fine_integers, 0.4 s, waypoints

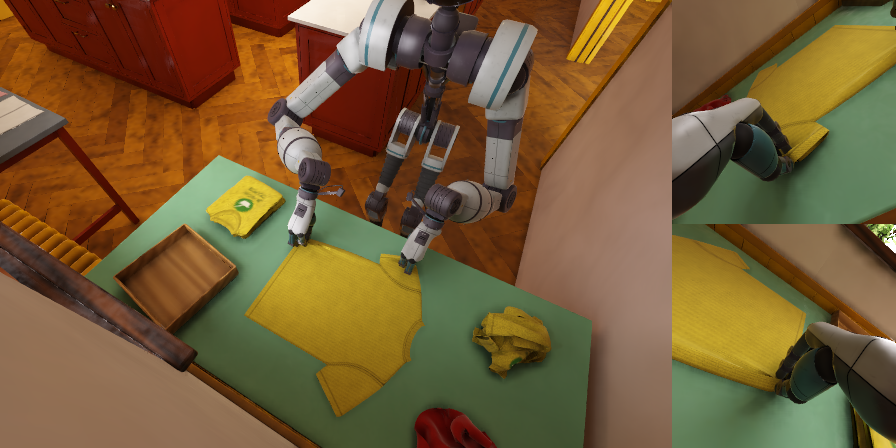R 642 -169 21, 2 1 -100, 100 0 2, 4, tips 22 43 154, 30 66 155, 6 69 154. L 547 180 22, 1 0 -100, -100 0 -1, 4, tips 21 -43 153, 30 -66 155, 6 -68 155. Base. Camera 1124 200 974, -51 -26 -82, -49 87 2
64217,-16908,2141,22199,22142,248,405,2189,4338,15396,2966,6646,15487,602,6922,15450,54696,17993,2161,-22155,22127,-91,393,2144,-4286,15346,2964,-6629,15450,608,-6810,15459,0,0,0

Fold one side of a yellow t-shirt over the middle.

64464,-16868,1835,22215,22151,214,0,2120,5108,15331,2966,6098,15441,602,6131,15456,55000,17953,1857,-22148,22138,-67,0,2177,-4933,15247,2971,-5908,15363,608,-6151,15459,3,18,1
